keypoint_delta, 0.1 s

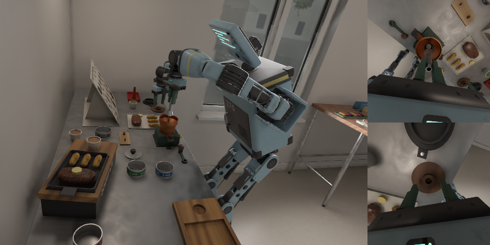R -74 585 1488, -1 100 0, 70 0 72, 56. L 7 408 1093, -1 100 0, -72 -1 69, 16. Base. Camera 637, 7 43 90, 99 -16 0

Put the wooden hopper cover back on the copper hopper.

R499515500 L500531500511501490488501512 B500500500
